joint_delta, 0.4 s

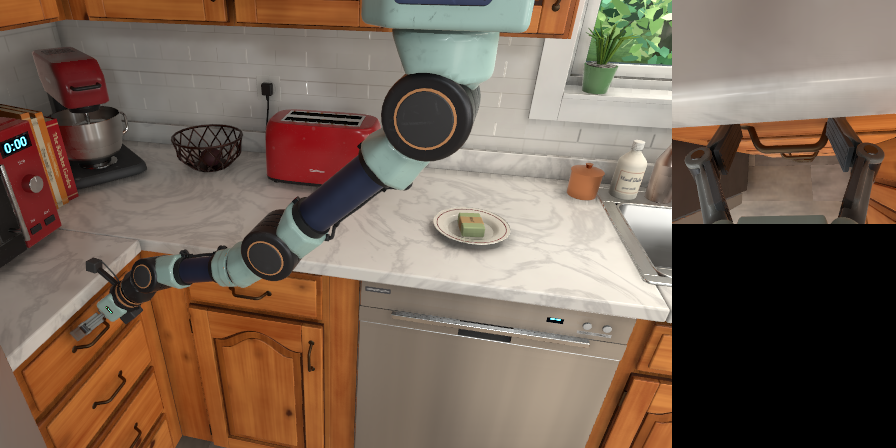R joints 7 37 35 24 -24 158, 690 -43 79, 76 8 -64, 0 -99 -12, 79. Torso joints 400. Camera -15 637 800, 19 -85 -50, -98 -22 1

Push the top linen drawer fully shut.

R503425654447424559517
